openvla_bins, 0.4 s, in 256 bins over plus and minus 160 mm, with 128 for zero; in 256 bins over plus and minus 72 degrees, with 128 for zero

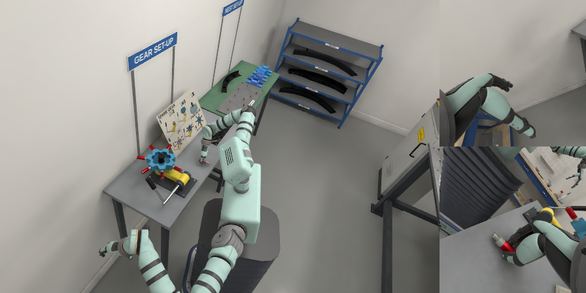R -106 93 1737, -16 70 70, -23 66 -71, 14, tips 13 27 104, 17 53 105, 4 53 105. L -388 411 1019, -15 70 69, 98 19 2, 81, tips 13 10 103, 18 -89 104, 3 -89 105. Base. Camera 1301, 15 -70 -69

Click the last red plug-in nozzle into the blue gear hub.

130 114 112 129 124 124 0 128 129 127 128 127 128 128 128 128 128 128 128 128 128 128 255 128 128 128 128 128 128 128 128 128 128 128 128
